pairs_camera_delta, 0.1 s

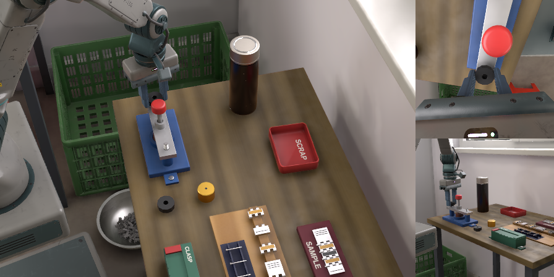R -119 -91 1544, 2 66 75, -87 38 -31, 34. Base. Camera 1180, -2 -66 -75

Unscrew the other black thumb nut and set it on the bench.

position x=+0 y=-1 z=-1 rotation rx=-0.3 ry=-12.6 rz=-14.2 grip=-34 | base forward=+0 left=+0 turn_left=+0.0
